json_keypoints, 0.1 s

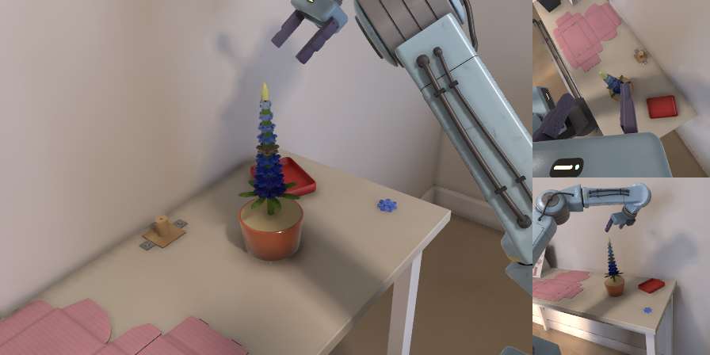R 625 -171 366, 33 69 -64, 91 -42 1, 72. Camera 64 521 665, 56 -64 -53, -77 -64 -4
{"arm": {"points": [585.4, -254.3, 443.4, 582.7, -151.9, 365.8, 666.4, -190.2, 366.8]}}

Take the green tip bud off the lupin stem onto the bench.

{"arm": {"points": [583.2, -251.6, 437.9, 580.4, -149.2, 360.2, 664.1, -187.5, 361.3]}}
